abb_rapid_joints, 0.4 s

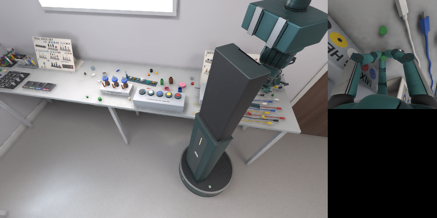R joints -26 31 49 -25 -46 -140, 564 196 24, 0 0 -100, -100 3 0, 10, tips 0 -11 151, 12 7 152, -12 7 152. Torso joints 835. Base. Camera -550 -360 986, 21 58 -79, 93 -37 -3
MoveAbsJ [-25.8,31.1,48.6,-25.0,-45.9,-140.3], vmax, fine, tool0;
g_MoveTo 9.9;
Set_thumb [0.0,-11.1,151.3];
Set_index [12.5,7.2,151.6];
Set_middle [-12.4,7.2,151.8];
Set_torso [835.4];
Set_base [0.0,0.0,0.0];

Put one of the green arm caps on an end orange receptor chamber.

MoveAbsJ [-26.1,28.9,72.0,-20.8,-66.1,-147.6], vmax, fine, tool0;
g_MoveTo 0.0;
Set_thumb [0.0,2.2,143.8];
Set_index [-5.7,-3.3,140.5];
Set_middle [5.6,-3.3,140.7];
